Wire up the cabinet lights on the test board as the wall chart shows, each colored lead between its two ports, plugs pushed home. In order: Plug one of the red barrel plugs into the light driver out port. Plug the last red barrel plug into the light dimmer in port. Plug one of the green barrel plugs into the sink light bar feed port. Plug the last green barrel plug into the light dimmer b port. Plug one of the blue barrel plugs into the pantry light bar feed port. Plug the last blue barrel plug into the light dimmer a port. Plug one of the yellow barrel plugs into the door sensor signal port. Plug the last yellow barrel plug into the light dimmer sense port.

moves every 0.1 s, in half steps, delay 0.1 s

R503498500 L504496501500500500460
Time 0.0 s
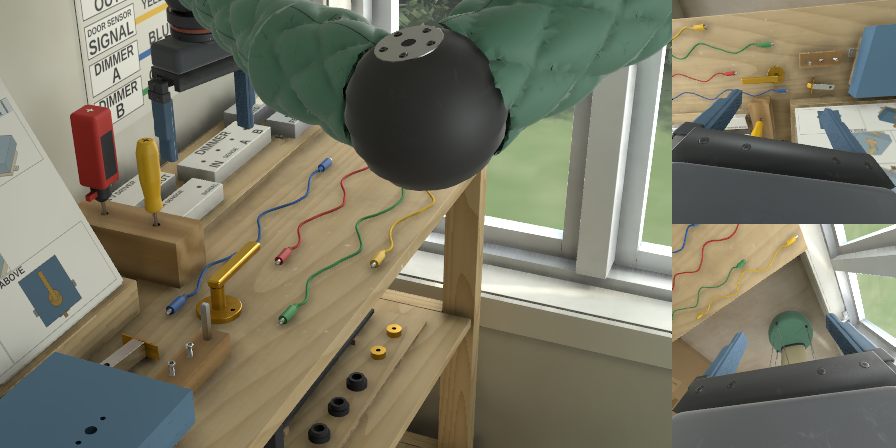C528 R567614666500600500565500576110e645468708 L460632550500600500435500424110e520575438

L507506508496506499460
L512520520491516498460
R504498501 L519538538485528496460
L523550551480538497460
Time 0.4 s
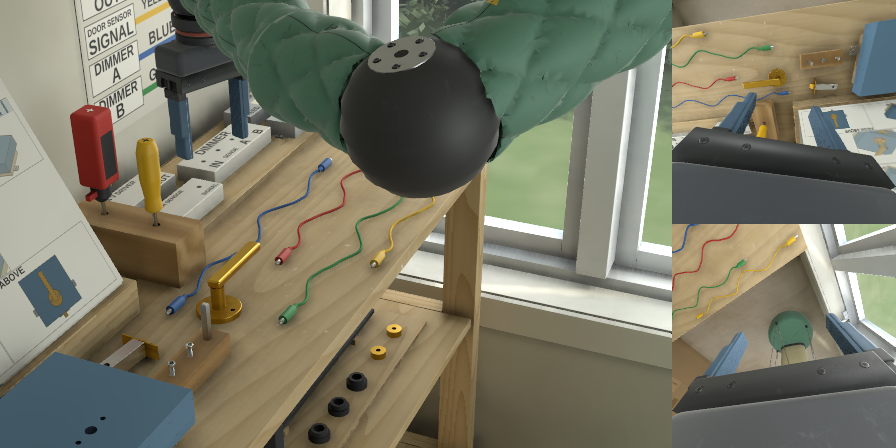C528 R567614666500600500565500576110e645468708 L461636552501600496430498429063e519577440

L527562562477546494475
L530568565474550495500
L530566565472550493500
L532568566472552493500
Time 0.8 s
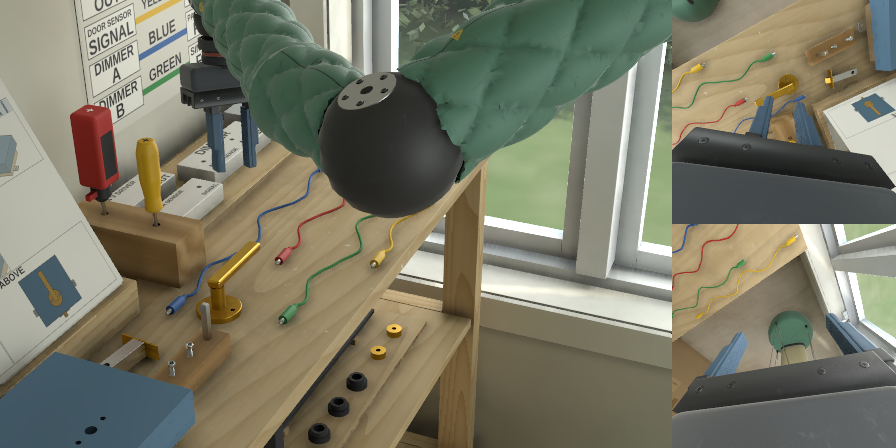C528 R566614666500600500565500576110e645468708 L466649565502598478411492456030e514590457

L532568566474552495500
L532570566472552496500e480538609
L532570566471552495500e473516611
L529568566474550495500e477512609
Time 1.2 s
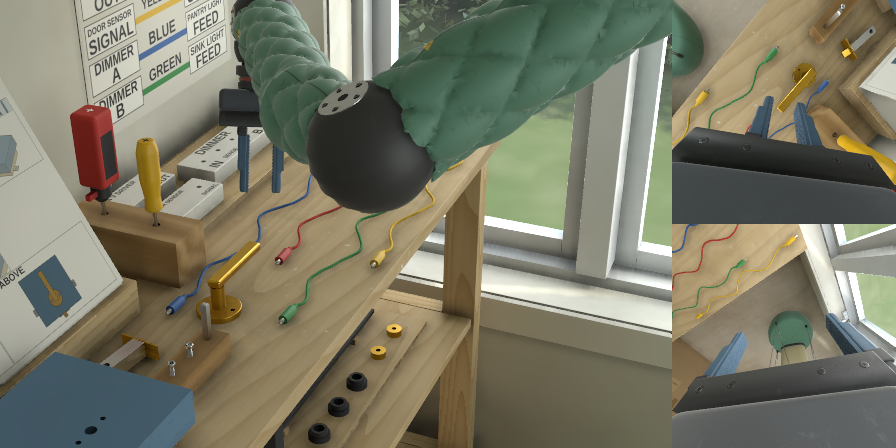C528 R567614666500600500565500576110e645468707 L472664579494591460401491494030e510600476

L525570555477546494500e489522598
L521572545478544495500
L515562527482534496500
L510550516487524497500
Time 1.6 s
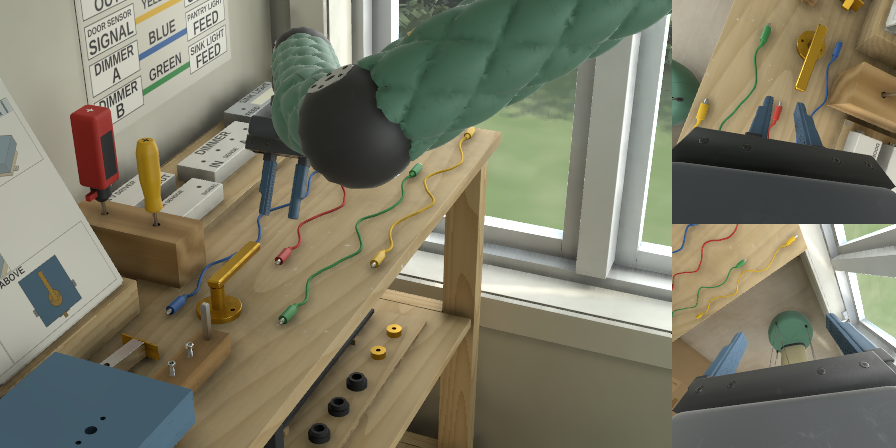C528 R567614666500600500565500576110e645468707 L476680590483584448404497527030e507603494

L505532504494514498500
hold
hold
hold
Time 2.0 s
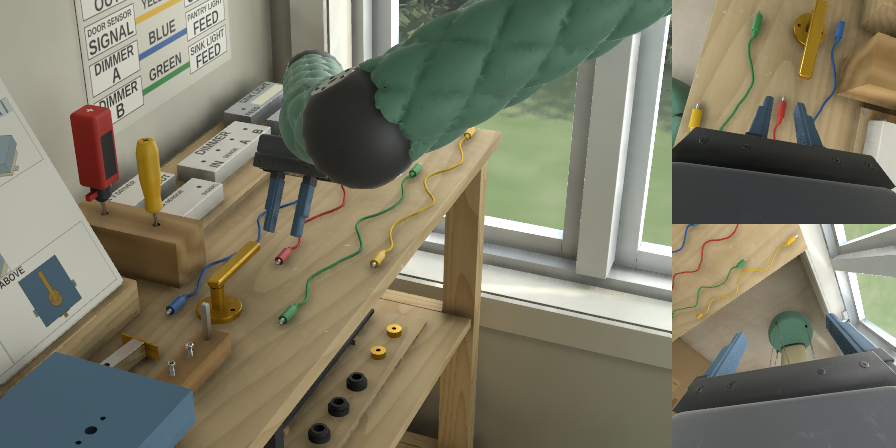C528 R567614666500600500565500576110e645467707 L477686591480582446407500536030e508605499

L503498500
hold
L504496501
hold
L506494499
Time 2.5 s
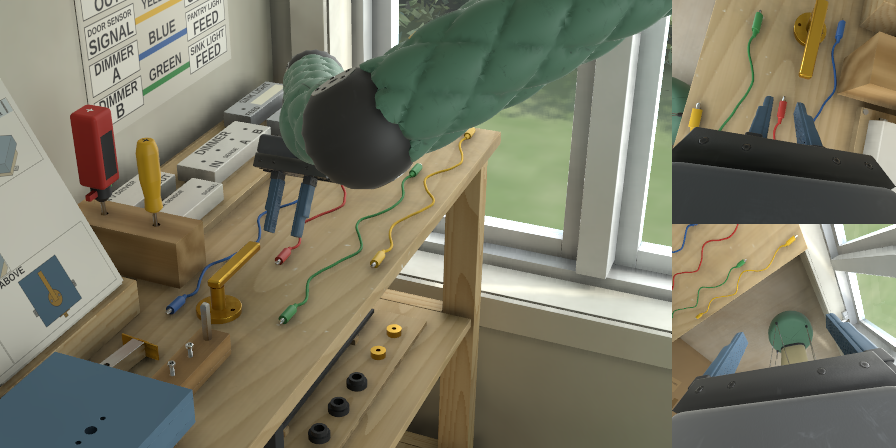C528 R567614666500600500565500576110e645468707 L477686591480582447407500535030e508605499

hold
L503496500
hold
L502500501
L500514500499500502500
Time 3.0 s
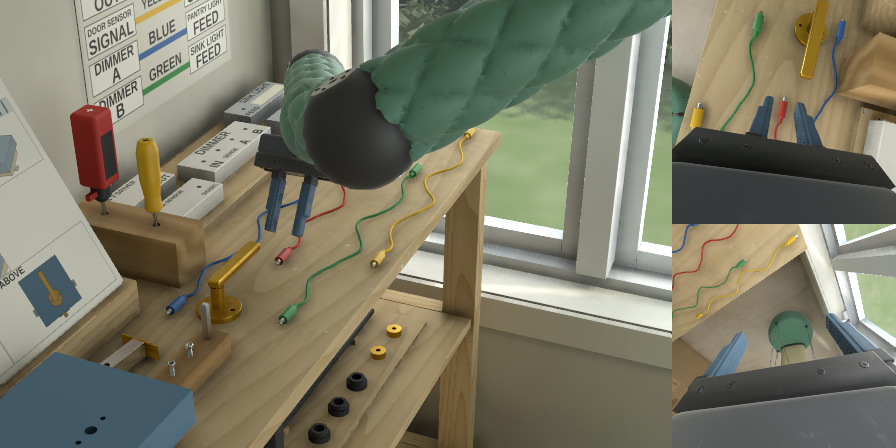C528 R567614666500600500565500576110e645468707 L477686591480582447406500535030e508605499

L499528502
L499532502
L502524501
L503518500
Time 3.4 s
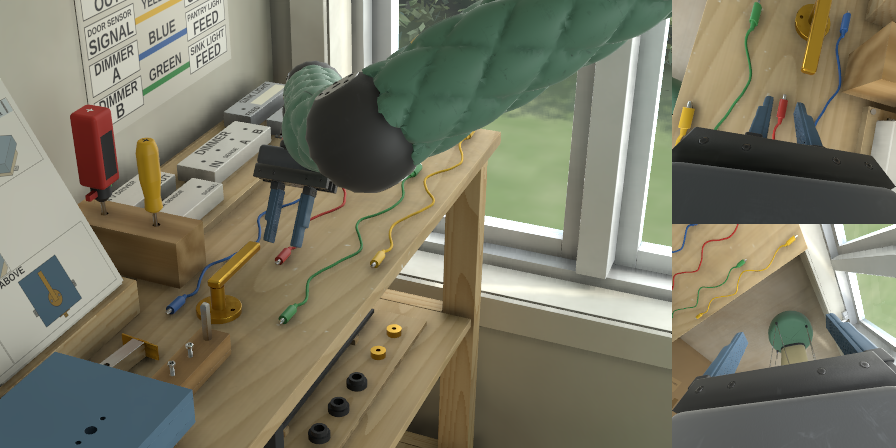C528 R567614666500600500565500576110e645468707 L476691591480582446406500535030e509607501

L503512500
L503506500
L503502500
L503502500
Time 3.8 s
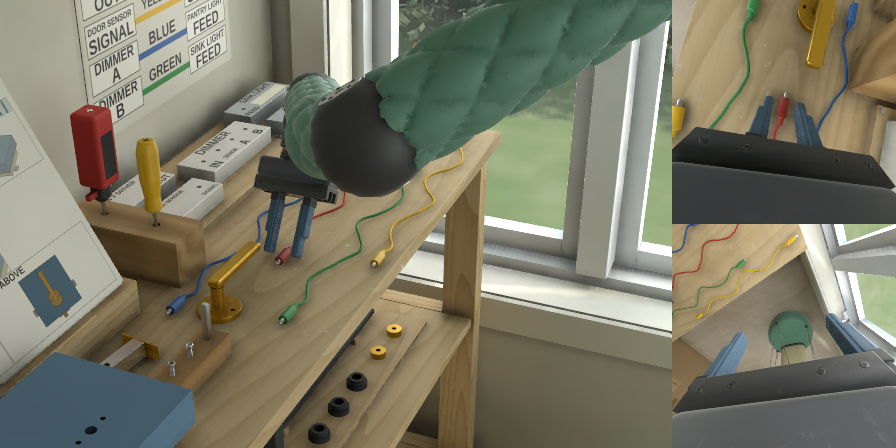C528 R567614666500600500565500576110e645467707 L476694591479582446406500535030e509609502

hold
hold
L503498500
hold
hold
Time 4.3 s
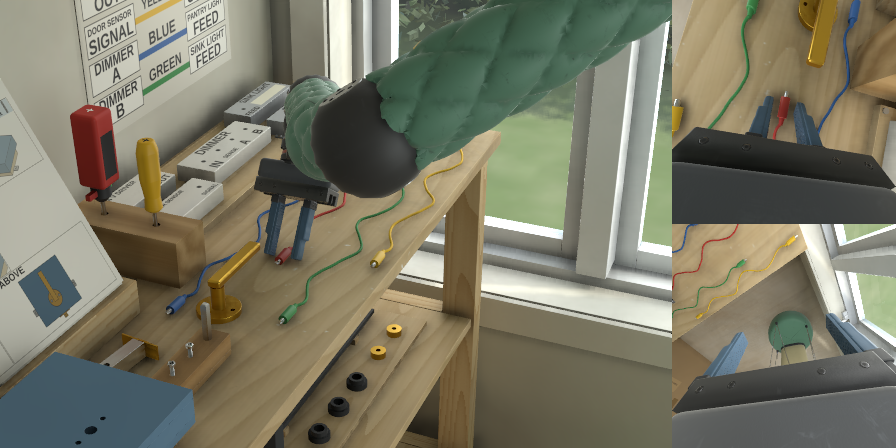C528 R567614666500600500565500576110e645468707 L476695591479582446406500535030e509609502

L503496500500500500470
hold
hold
hold
hold
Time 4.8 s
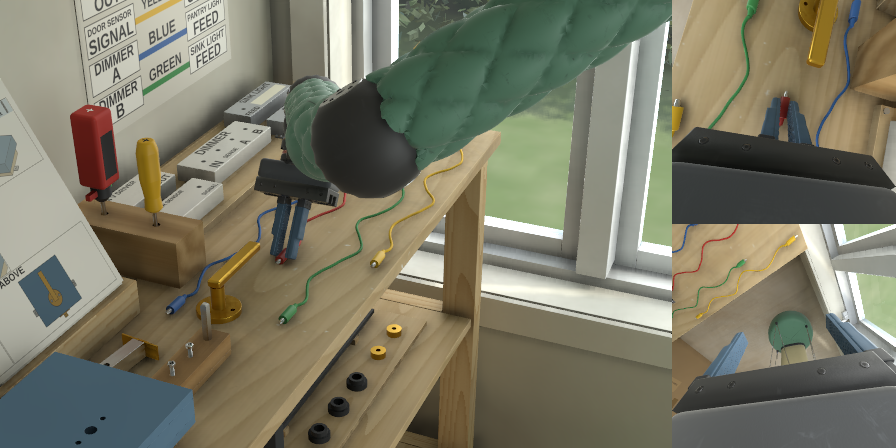C528 R567614666500600500565500576110e645468707 L476695591479582446406500535011e510609502

hold
L503490500502498501500
L502468501508494503500
L500442503516490505500
L491420508528484507500
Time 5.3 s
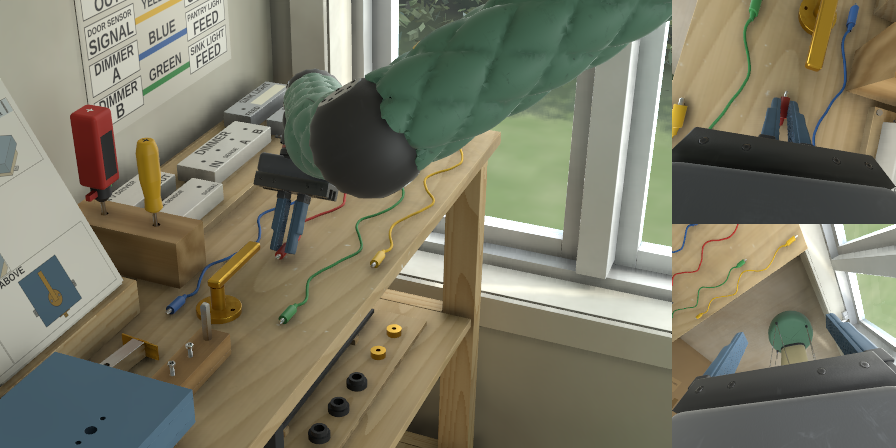C528 R567614666500600500565500576110e645468707 L476692591480583448406497533011e509609501

L481416518538476510500
L467434532544472512500e495482473
L455458544547470514500
L446478552548472513500
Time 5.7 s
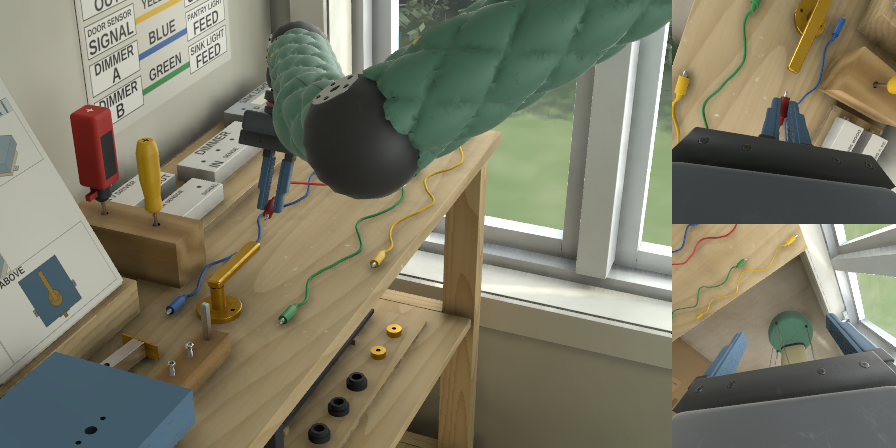C528 R567614666500600500565500576110e645467707 L471678596480593469402484514011e508604491

L443486552548472513500
L443488552550472514500
L443488552550470514500
L442488551550470514500
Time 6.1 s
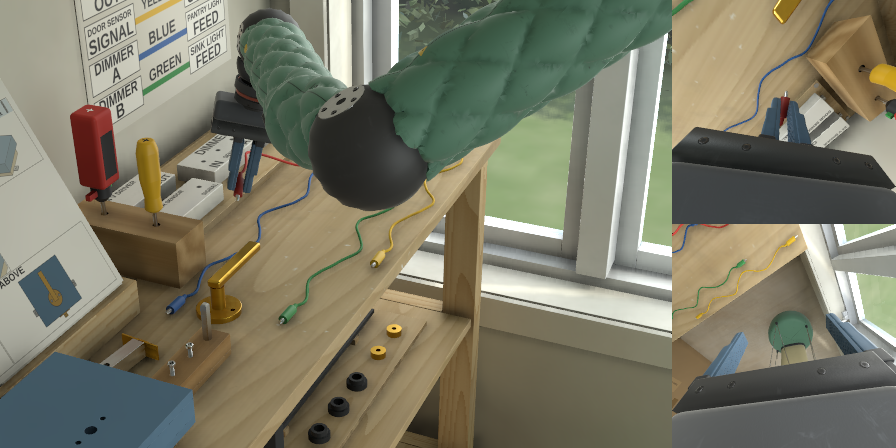C528 R567614666500600500565500576110e645468707 L459675606475597497404475487011e510605488

L443488552549470516500
L443488552549470516500
L442490554549470516500
L445492553549472516500e520538523
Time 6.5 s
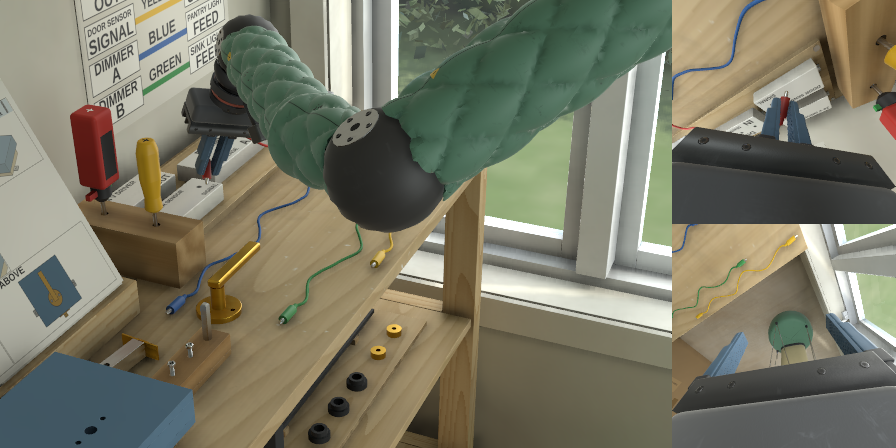C528 R567614666500600500565500576110e645467707 L446673617464590523413475457011e513610487

L445490553549472516500
L445490551549470516500
L443496552549470516500
L445510551544474515500
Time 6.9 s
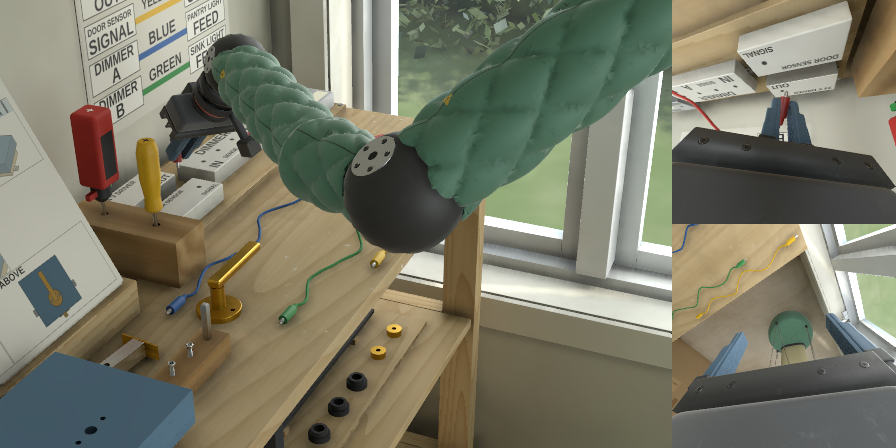C528 R567614666500600500565500576110e645467707 L434672628448575542426486434011e518618490

L450524547537478511500
L460532537528484510500
L475530526518488506500
L490516510
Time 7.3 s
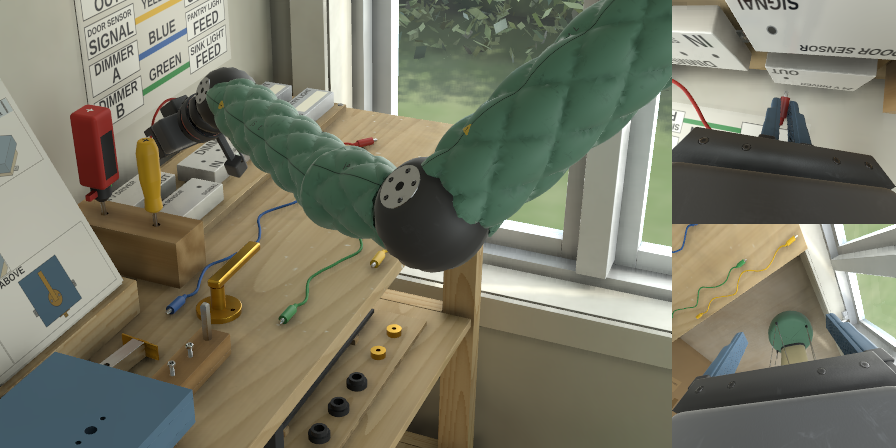C528 R567614666500600500565500576110e645467707 L424677636437560550437499422011e525630500

hold
L503496500
hold
hold
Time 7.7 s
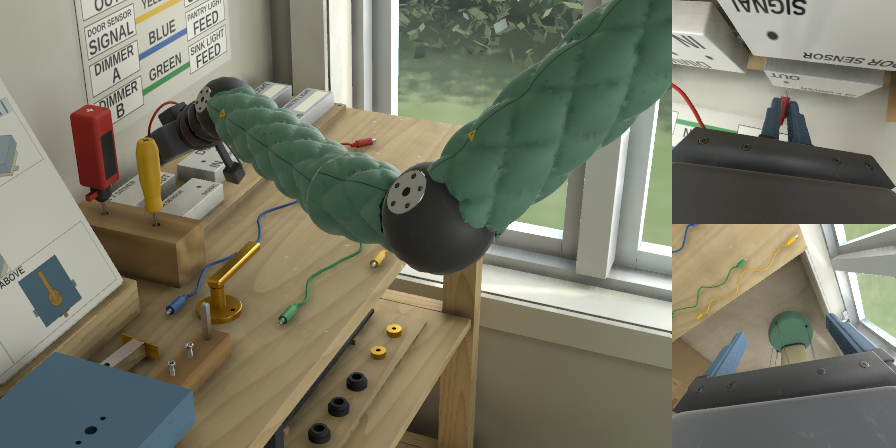C528 R567614666500600500565500576110e645467707 L423678637436558550438500421011e527632503

hold
hold
L502494501
L502494501502500501500
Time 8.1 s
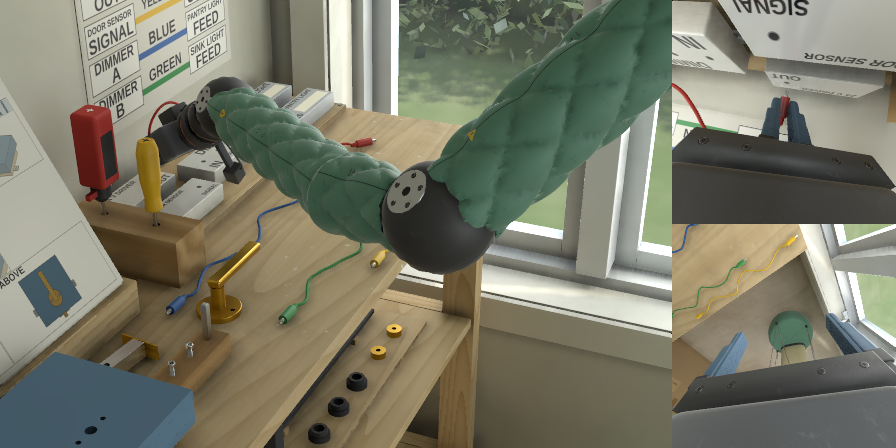C528 R567614666500600500565500576110e645467707 L423679637436558550438500421011e527632503

hold
hold
hold
L504500501
L504506501
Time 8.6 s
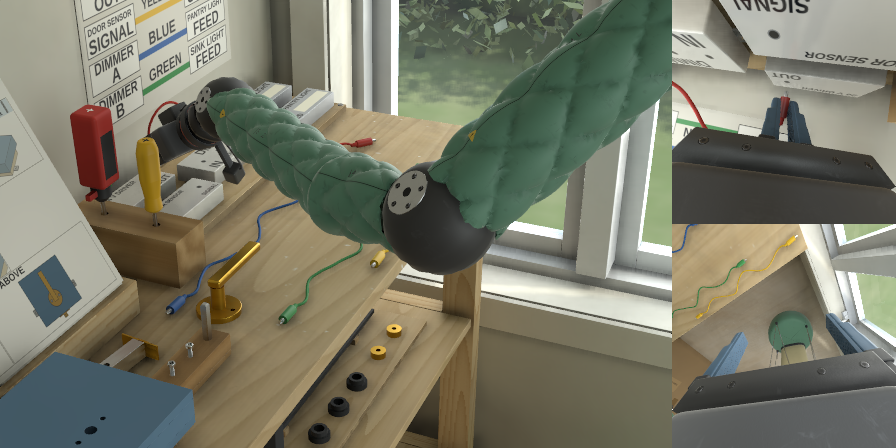C528 R567614666500600500565500576110e645467707 L423678637436558550438500421011e527632503

L504510501
L504510501
L503510500
L503510500
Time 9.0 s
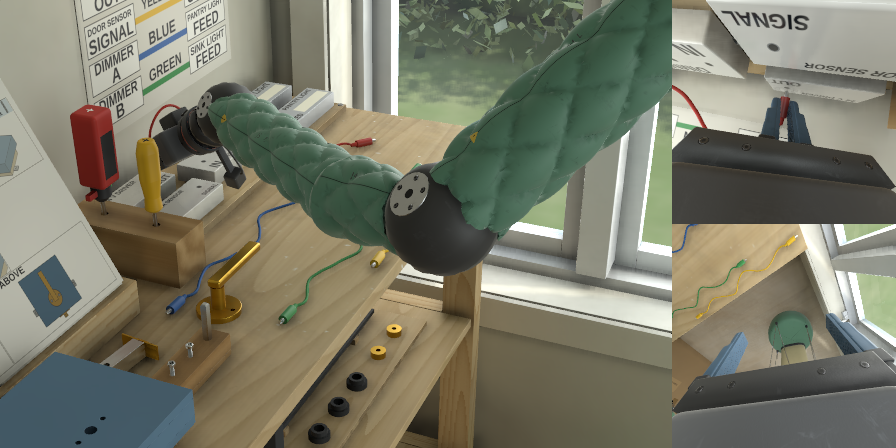C528 R567614666500600500565500576110e645467707 L423681638436558550438500421011e528633504

L503506500
hold
hold
L503506500
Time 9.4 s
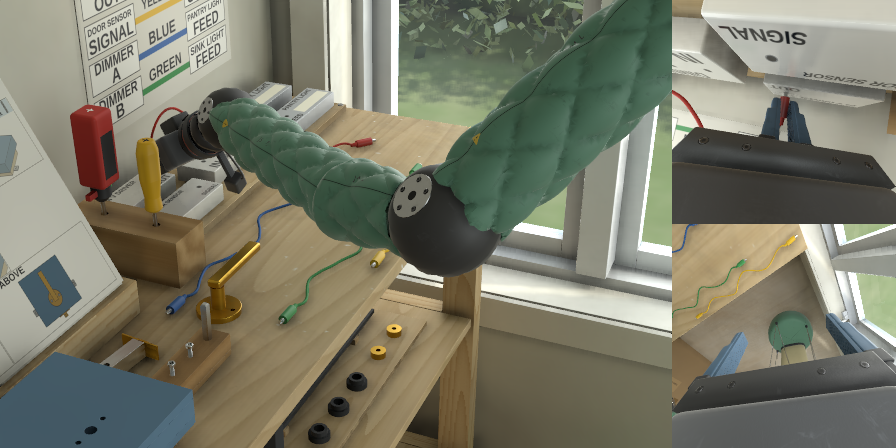C528 R567614666500600500565500576110e645467707 L423682638435557551438500421011e528634505

L503510500
L503512500
L503512500
L503512500
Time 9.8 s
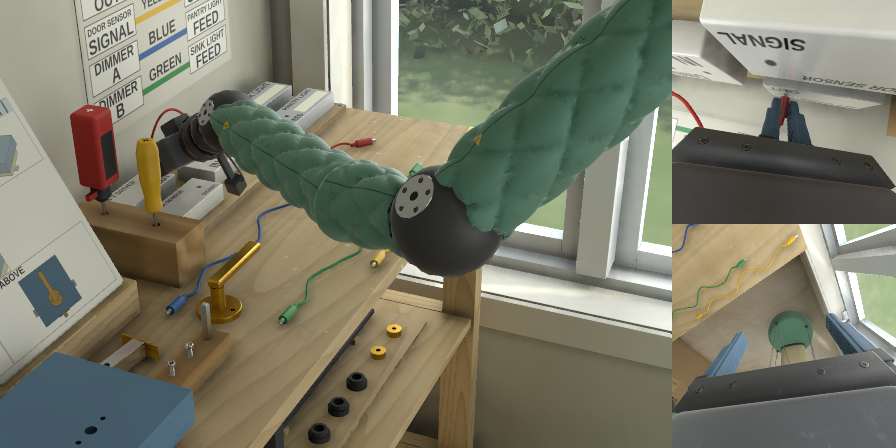C528 R567614666500600500565500576110e645468707 L423683638435557551438500421011e529634505

hold
hold
L503514500
L503516500
hold
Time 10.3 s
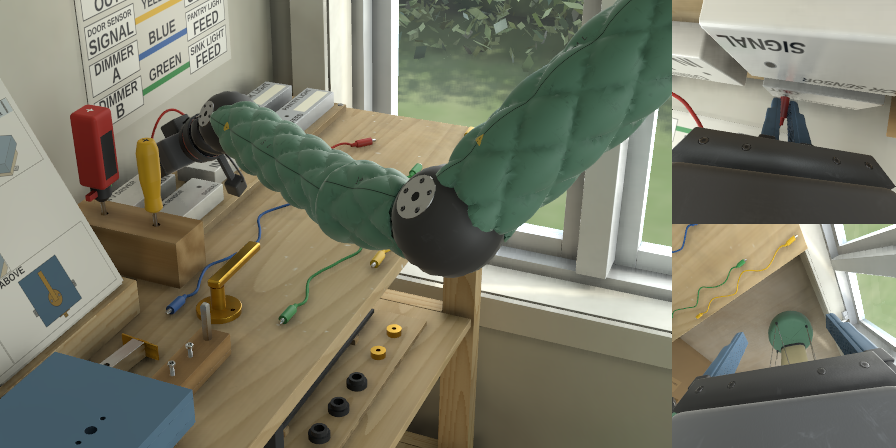C528 R567614666500600500565500576110e645468707 L423683638435556551438500421011e529634505

hold
hold
hold
L503500500
L503492500
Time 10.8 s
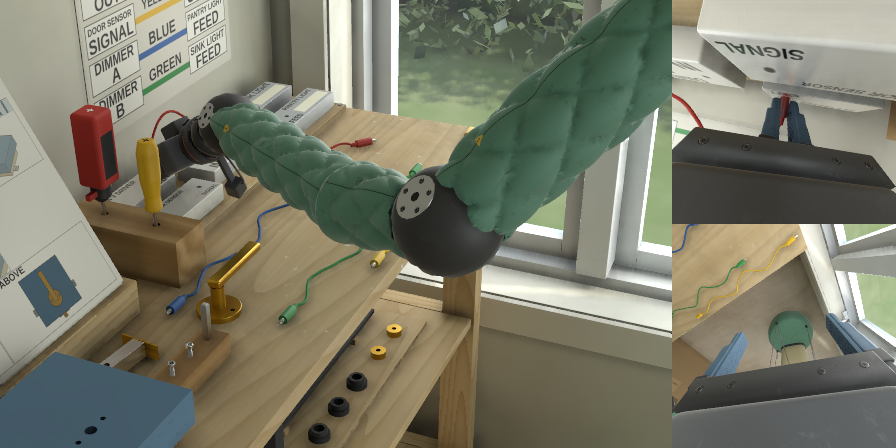C528 R567614666500600500565500576110e645468707 L423684638435557551438500421011e529634506

L503490500e487488513
Le490490513
hold
hold
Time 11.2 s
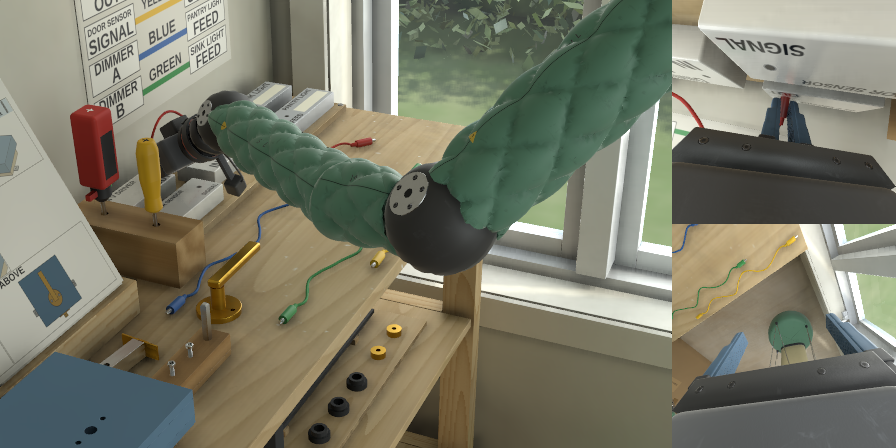C528 R566615666500600500565500576110e645467707 L423684638436558550438500421011e528633505

hold
hold
hold
L503494500500500500500
hold
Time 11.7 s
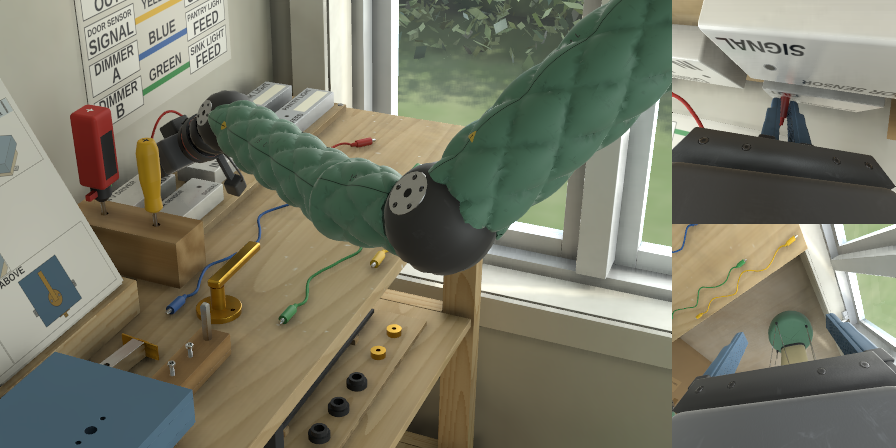C528 R567614666500600500565500576110e645467707 L423684638436558550438500421011e528633505

hold
hold
L503494500502500501519
hold
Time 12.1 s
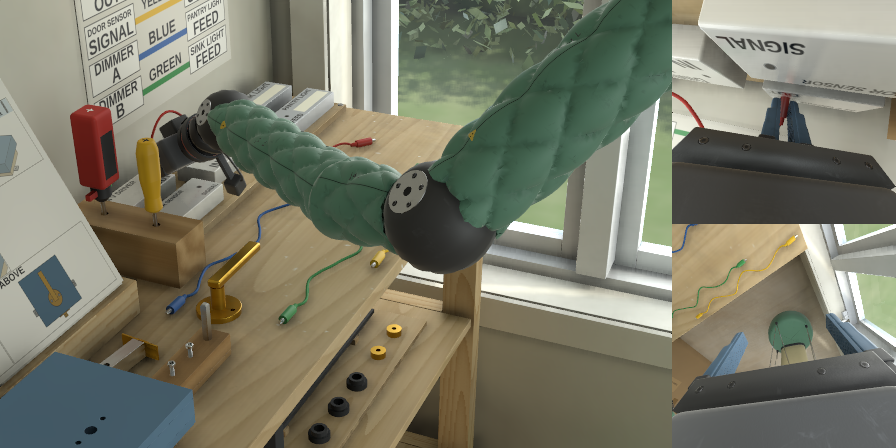C528 R567614666500600500565500576110e645467707 L423684638436559550438500421011e527633505

hold
hold
hold
hold
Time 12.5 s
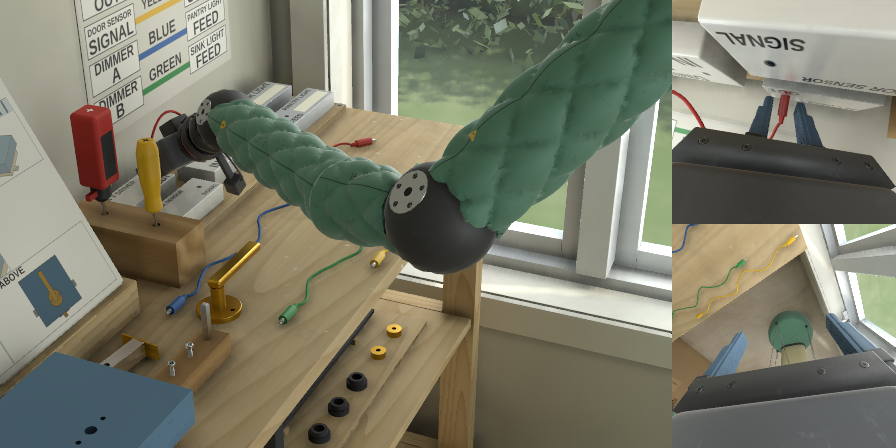C528 R567614666500600500565500576110e645467707 L423683638436558551438501421030e528633505

L511492493499502502500
L528474481499504502500
L549458473497514500500
L577450480494528501500
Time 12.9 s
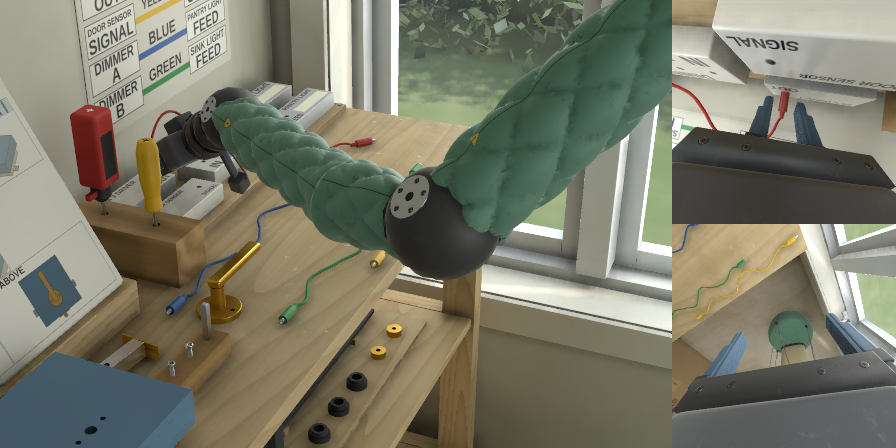C528 R566614666500600500565500576110e645467707 L426681636437558551437500423030e528633501

L596456502494542501500
L601476537493554499500
L597492561490562500500
L591502569490562500500
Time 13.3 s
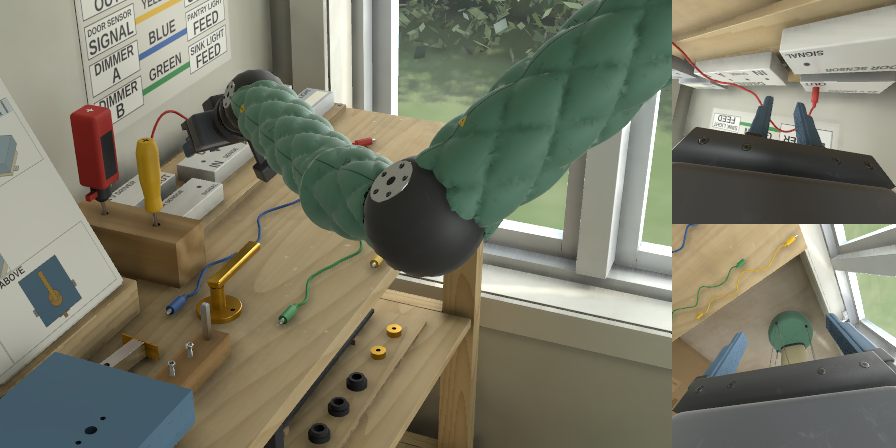C528 R567614666500600500565500576110e645467707 L445674639455561566416496446030e522623488

L591502572490562500500
L591500569492562501500
L592496570492562501500
L594498569490562500500
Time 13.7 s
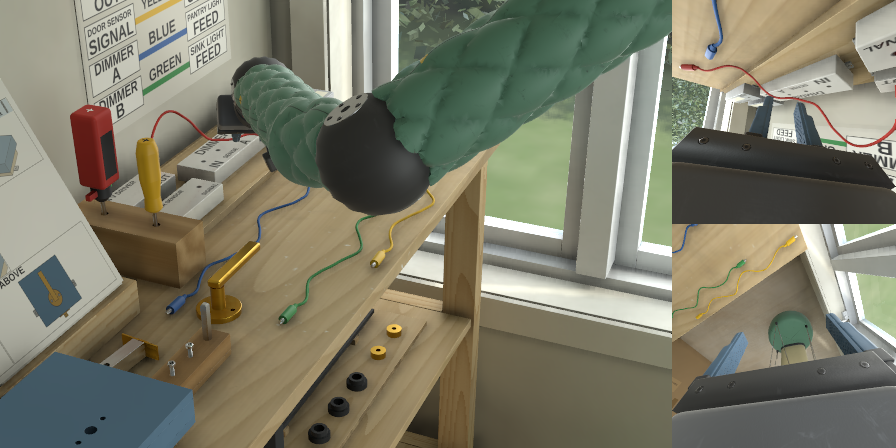C528 R566615666500600500565500576110e645468707 L462676653485565574401493486030e511610494

L594496572490562500500
L594498572490564500500
L594500572490562500500e504514615
L593500573490562500500e507510623
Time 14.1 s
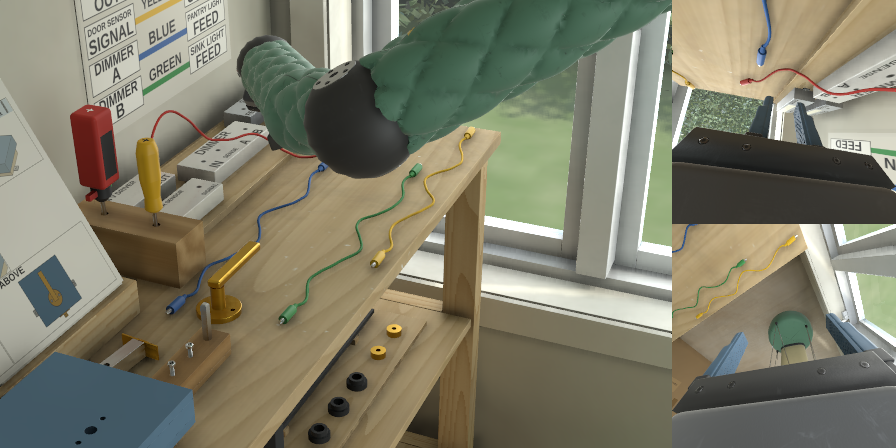C528 R567614666500600500565500576110e645467707 L480676667517570569405493530030e508607508

L591500572490562503500e513508632
L589504568490562503500e521510641
L579512558489558501500e527504641
L559522544490552500500e530502633
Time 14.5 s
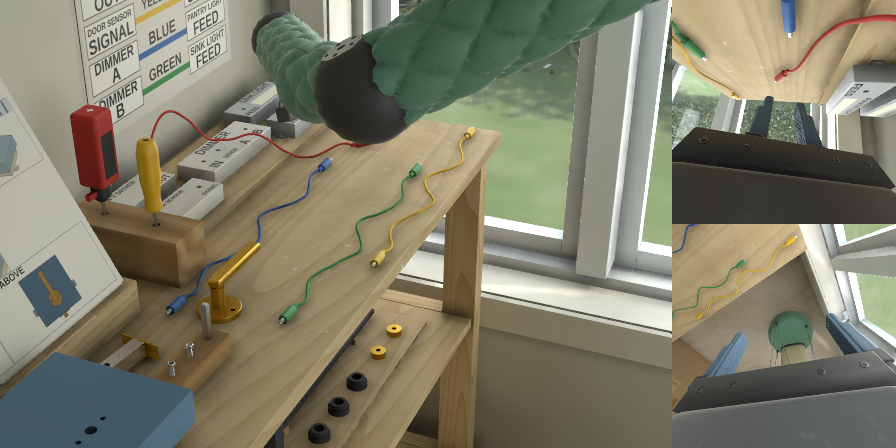C528 R567614666500600500565500576110e645467707 L498677682543574551426496568030e509608531

L542530531493546499500e534502621
L520534513494532501500
L509526505496520502500
L506516499499510502500
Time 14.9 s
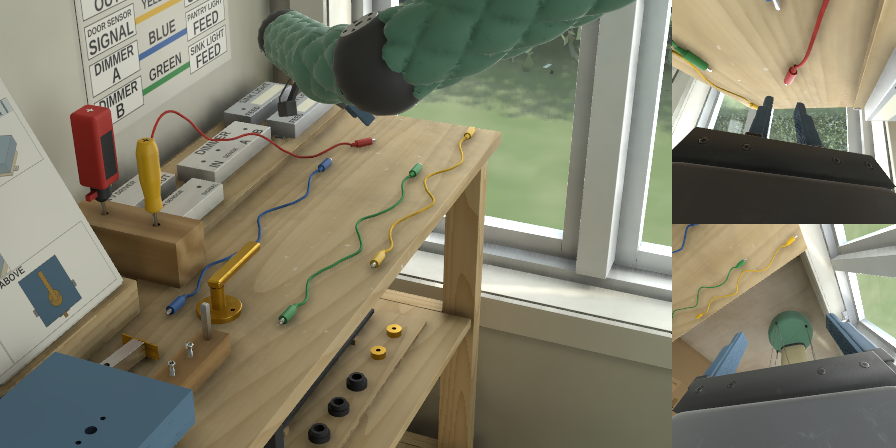C528 R567614666500600500565500576110e645467707 L505684687555576533449500586030e514608551

hold
hold
hold
hold
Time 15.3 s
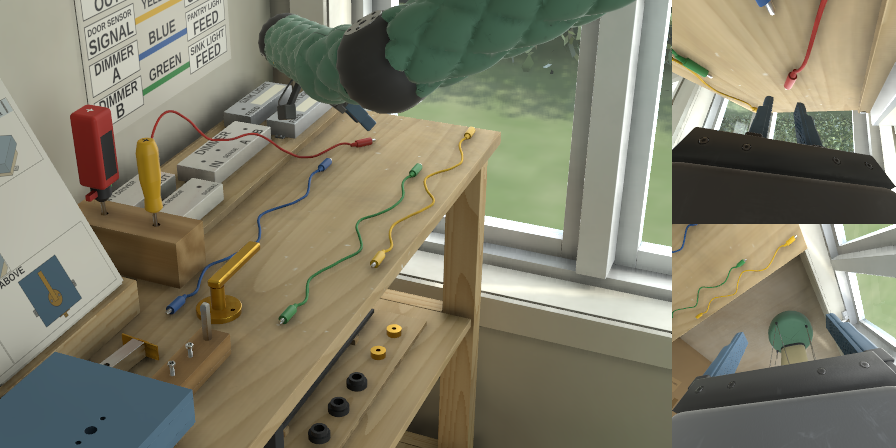C528 R567614666500600500565500576110e645467707 L506686687556577532451500587030e515608554

hold
L501498498
hold
L500496497
hold
L501496498
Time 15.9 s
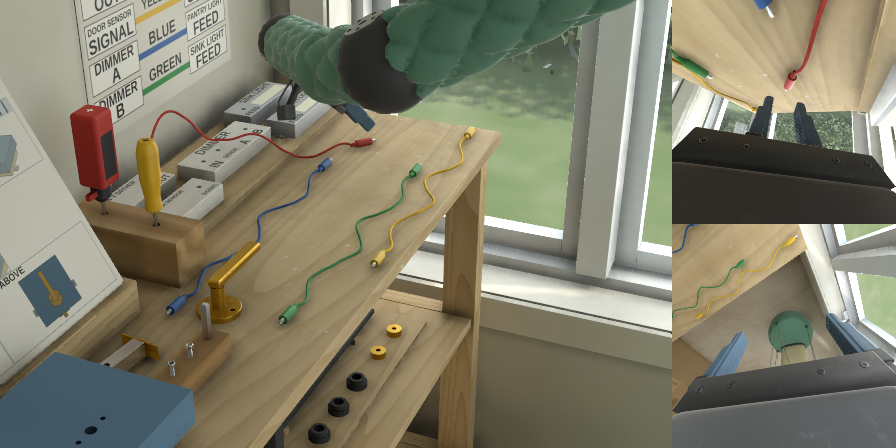C528 R567614666500600500565500576110e645467707 L505686687556577532451500587030e515609553

L503498500
L502510501499504502500
L499526502497506500500
L500532503
L501528498500502500500
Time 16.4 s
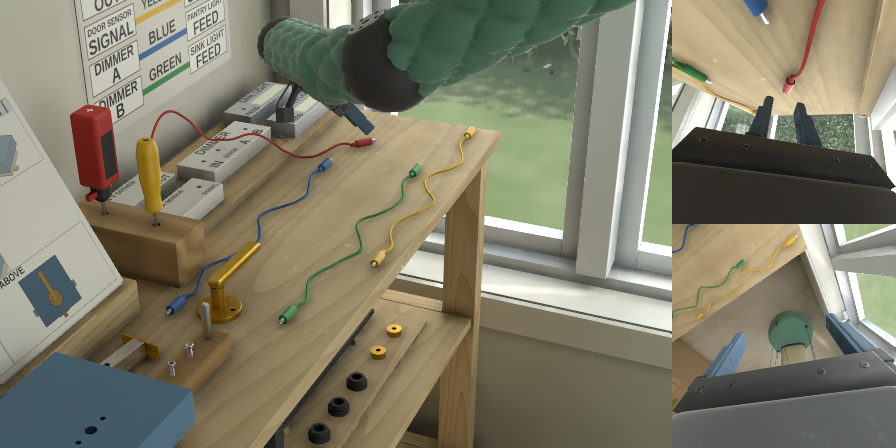C528 R567614666500600500565500576110e645467707 L505688688557577530453500588030e516609556

L502518497
L500512497
L500506497
L501504498
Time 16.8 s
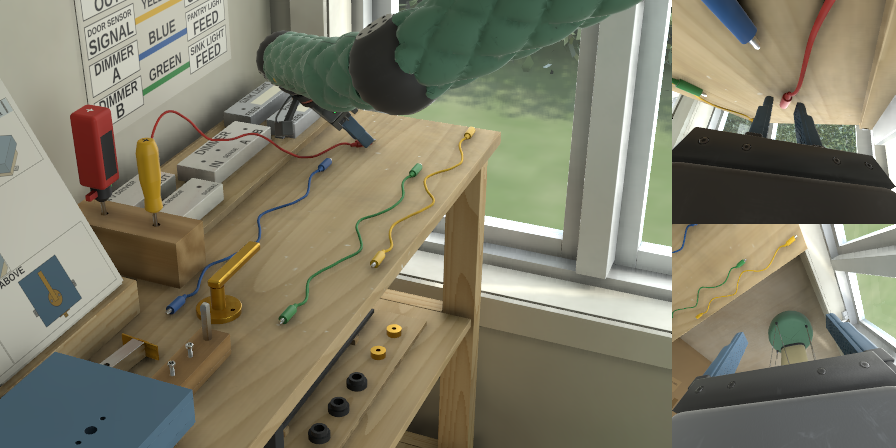C528 R567614666500600500565500576110e645467707 L505694688557577529454500589030e518611558

L501502498
L503502500
hold
hold
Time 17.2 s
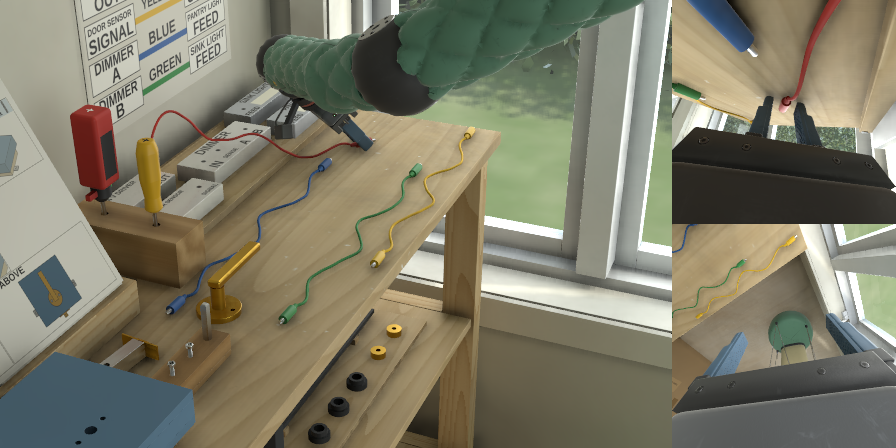C528 R567614666500600500565500576110e645467707 L505695688557577529454500589030e519612559

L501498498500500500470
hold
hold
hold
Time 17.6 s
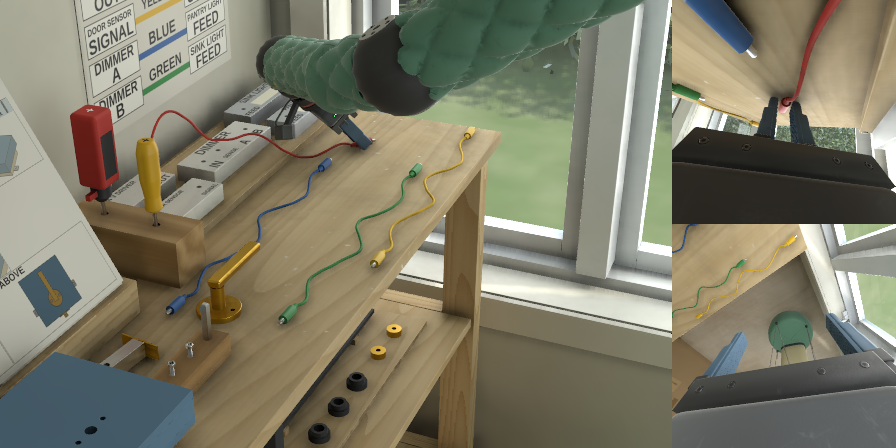C528 R567614666500600500565500576110e645467707 L505695688557577529454500589012e519612559

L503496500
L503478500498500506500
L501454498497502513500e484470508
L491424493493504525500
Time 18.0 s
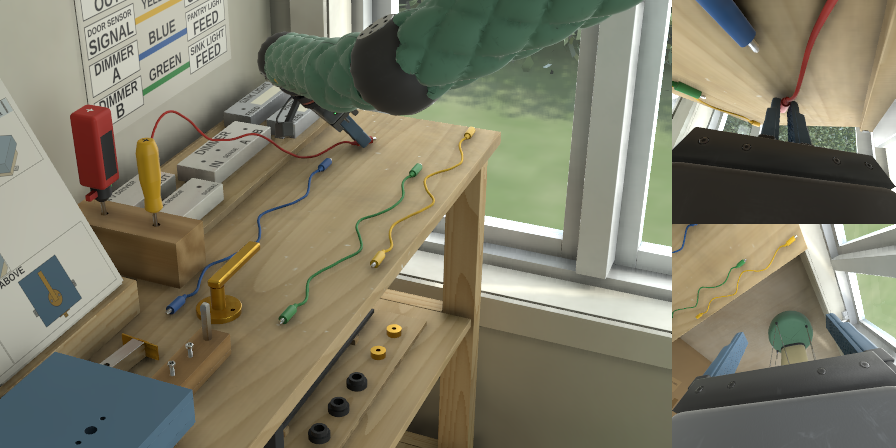C528 R567614666500600500565500576110e645467707 L505693688555578529454500589011e518611559

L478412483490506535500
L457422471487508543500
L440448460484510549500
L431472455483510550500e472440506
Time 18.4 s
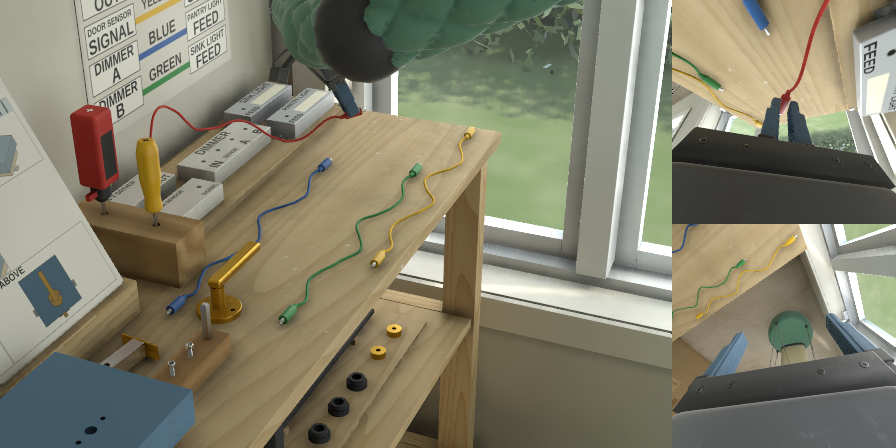C528 R567614666500600500565500576110e645467707 L498678683534592520459495591010e509598552

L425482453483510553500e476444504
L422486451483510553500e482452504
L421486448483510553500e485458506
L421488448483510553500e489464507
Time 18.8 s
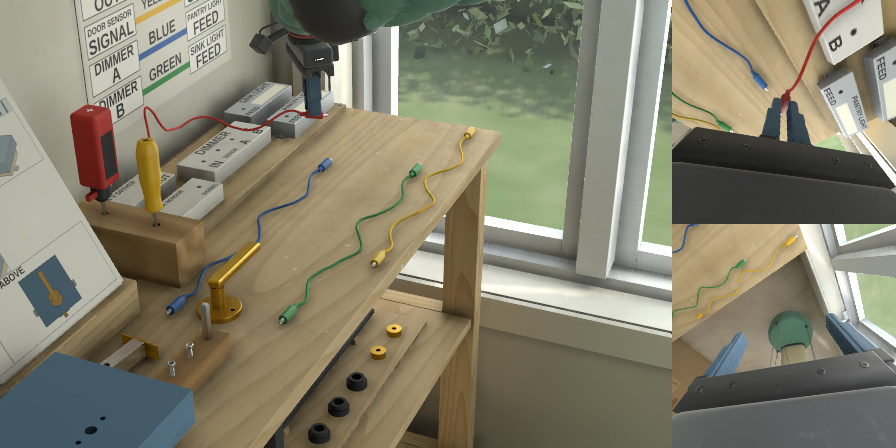C528 R567614666500600500565500576110e645467707 L482675674499600508468492594010e502586548

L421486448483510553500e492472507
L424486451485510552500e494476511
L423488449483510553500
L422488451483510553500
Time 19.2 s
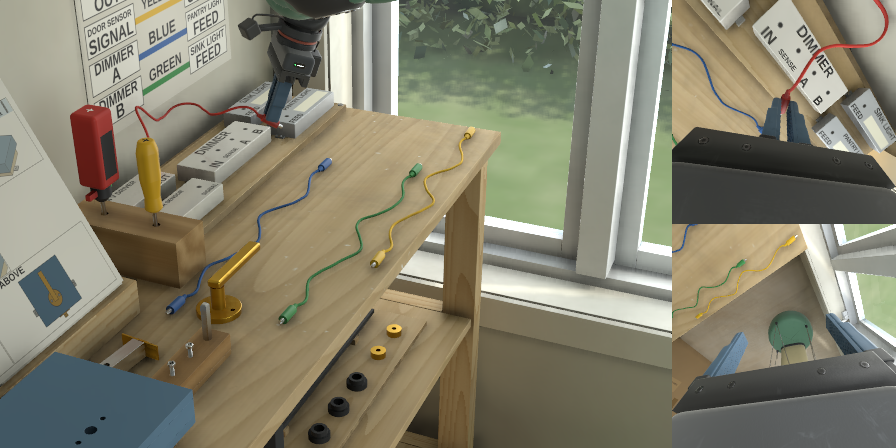C528 R567614666500600500565500576110e645467707 L466673663463593498478493597003e498577546

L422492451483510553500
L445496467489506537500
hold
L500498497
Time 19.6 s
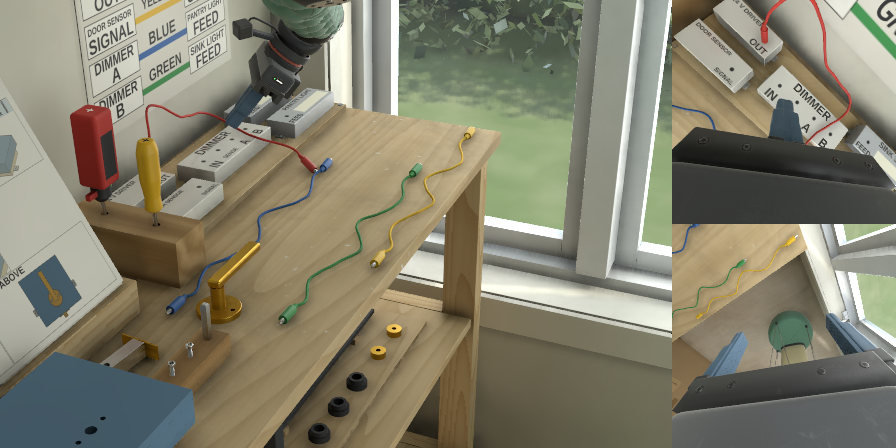C528 R567614666500600500565500576110e645467707 L452672655437577493485497599000e497574544

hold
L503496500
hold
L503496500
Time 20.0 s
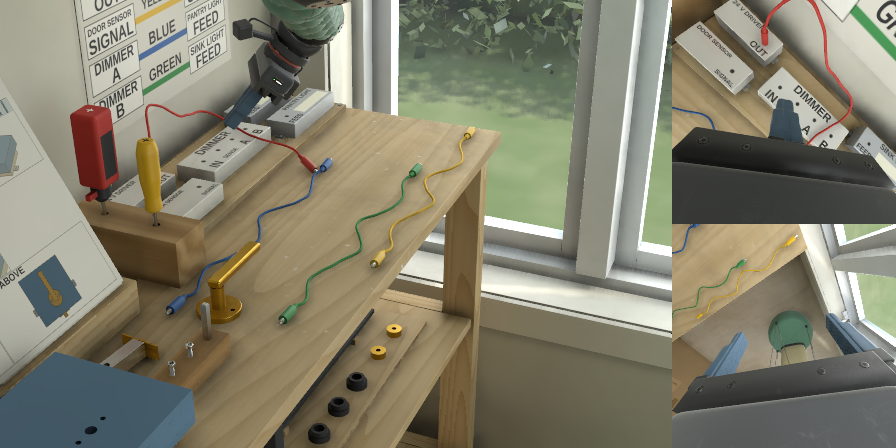C528 R567614666500600500565500576110e645467707 L452672655437577493484497599000e497574544

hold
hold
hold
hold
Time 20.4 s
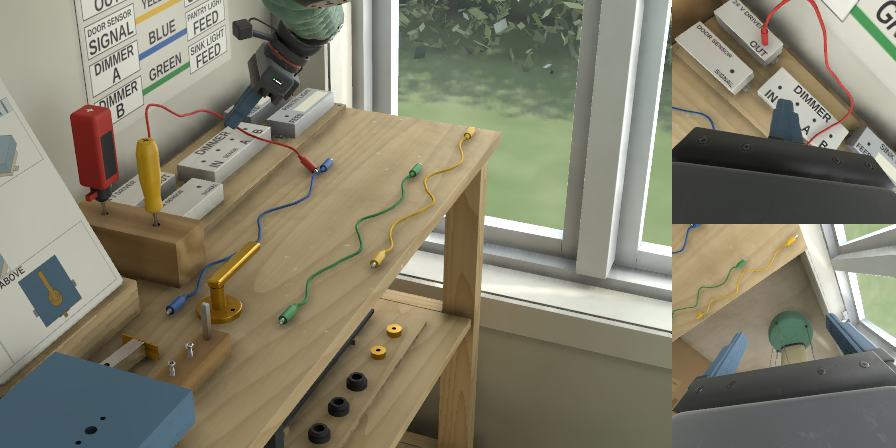C528 R567614666500600500565500576110e645467707 L452672655437577492484497599000e497574544

hold
L513496503498508493530
L523498506494516482500
L535500507491522473500
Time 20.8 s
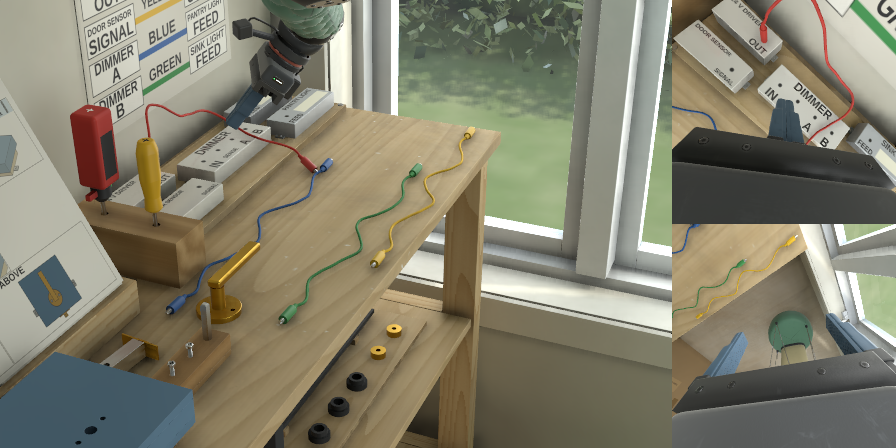C528 R567614666500600500565500576110e645467707 L453672655439579494488498599010e497574544

L544500509489528463500
L548500513488532460500
L551500512487534459500
L553502514485534458500
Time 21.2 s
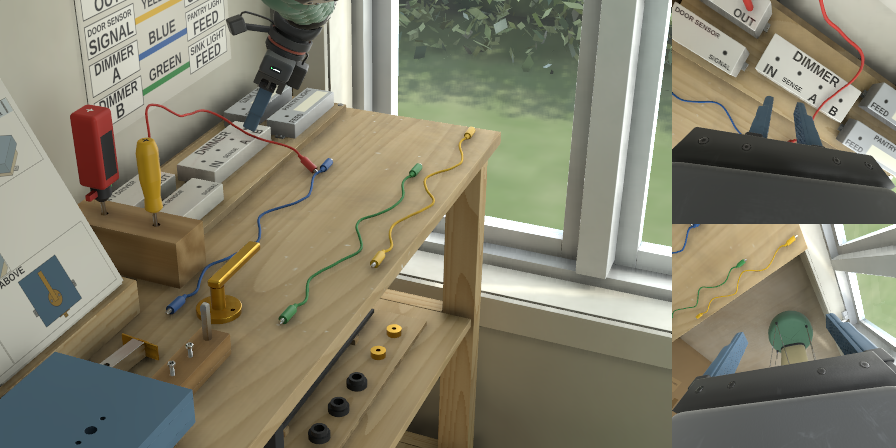C528 R567614666500600500565500576110e645467707 L462673658460592497509507599030e496573542

L553502514485536455500
L551502512486534456500
L551502512486534456500
L553504511486534456500e523524559
